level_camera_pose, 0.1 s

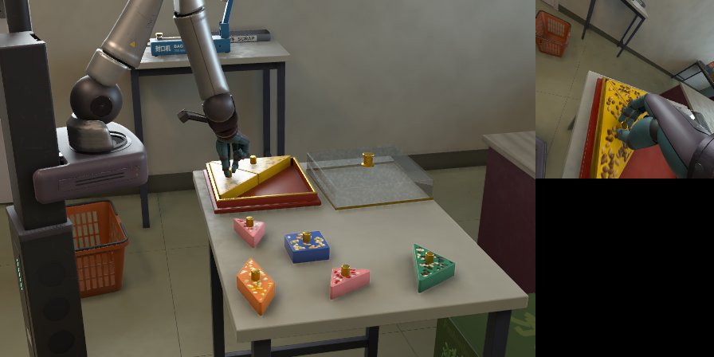R -108 731 1783, 0 100 -4, 23 4 97, 9, tips 15 37 124, 23 62 123, 4 60 121, -10 40 66, -21 39 60. Base. Camera 792, 0 39 92, 100 0 0
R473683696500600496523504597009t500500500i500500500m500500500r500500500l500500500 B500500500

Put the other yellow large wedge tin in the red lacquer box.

R473683696500600496523504597017t499495500i499503500m501503500l500500499
